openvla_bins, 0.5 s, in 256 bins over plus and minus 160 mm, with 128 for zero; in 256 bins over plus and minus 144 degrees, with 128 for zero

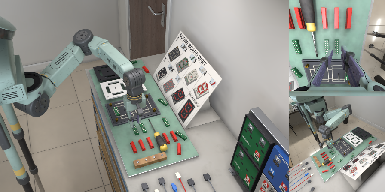R -43 110 1417, -1 74 68, -94 22 -25, 26. Base. Camera 1115, 0 -74 -67

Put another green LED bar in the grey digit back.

129 134 132 128 128 128 54 128 128 128
